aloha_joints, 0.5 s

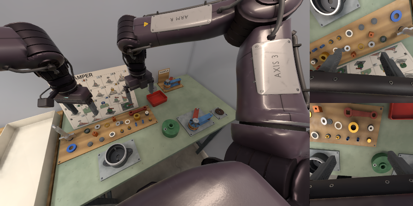R joints 134 25 -124 96 -74 37 -36, 501 -140 218, -1 0 -100, 19 -98 0, 110. L joints 136 19 -128 94 -67 42 129, 510 112 220, -1 0 -100, 49 87 0, 82. Torso joints 725. Base. Camera 129 -35 569, 62 -30 -73, -44 -90 0
[2.373, 0.323, -2.240, 1.633, -1.170, 0.727, 2.255, 0.74, 2.331, 0.442, -2.164, 1.677, -1.286, 0.646, -0.637, 1.00, 0.725, 0.000, 0.000, 0.000]

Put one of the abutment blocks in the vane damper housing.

[2.209, 0.394, -2.240, 1.638, -1.140, 0.554, 1.365, 0.30, 2.332, 0.443, -2.164, 1.678, -1.287, 0.647, -0.637, 1.00, 0.724, 0.000, 0.000, 0.000]
